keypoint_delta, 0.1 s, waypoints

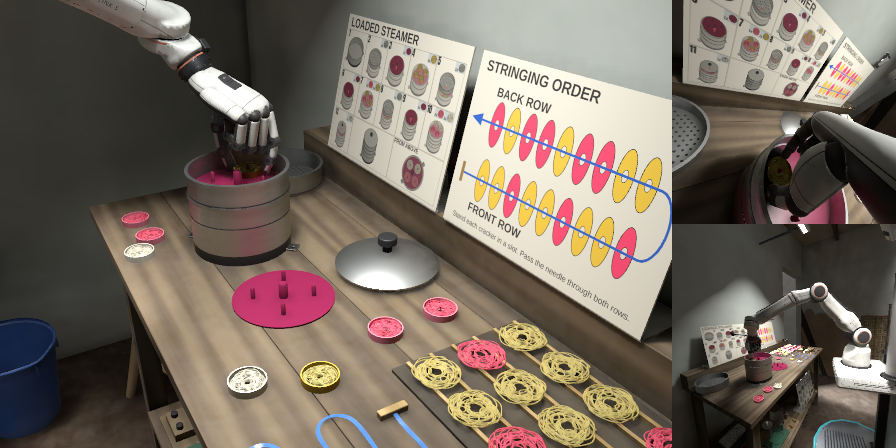R -180 464 1181, 0 100 0, 96 0 -28, 32, tips 21 30 177, 21 103 178, 9 63 89, -15 61 79, -31 60 72. Base. Camera 613, -1 45 89, 100 1 0

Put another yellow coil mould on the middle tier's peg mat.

R500499500496501501505501499t500499500i500501500m500500500r500501500l501499501 B499499500
